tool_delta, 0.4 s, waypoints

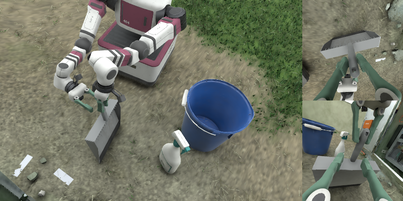R -134 894 607, 82 1 -58, -57 -5 -82, 48. L -92 837 563, -8 99 -8, -30 -10 -95, 21. Camera 1154, 11 80 59, 99 -13 0

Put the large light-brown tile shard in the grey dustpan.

R503498495512488469500 L532543479482496491479
